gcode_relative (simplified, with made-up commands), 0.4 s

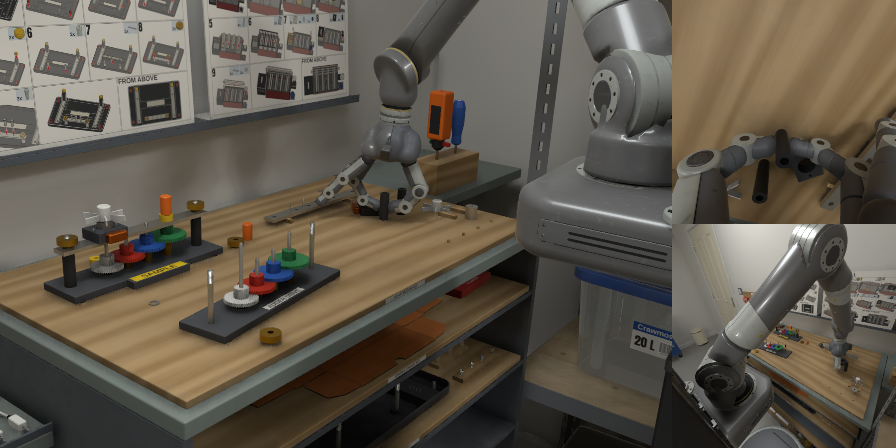R 562 -202 915, 7 3 -100, 93 35 7, 13, tips 0 -21 157, 30 118 163, 0 16 160, -30 119 162. Base. Camera -183 1071 1375, 53 -79 -32, -82 -57 4

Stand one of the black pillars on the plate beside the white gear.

G91 G1 X-2.6 Y15.6 Z19.6 A0.0 B0.0 C0.0 S0.0
M100 (index) 0.0 -6.6 4.9
M100 (middle) 0.0 -1.4 0.9
M100 (ring) 0.0 -2.3 2.2
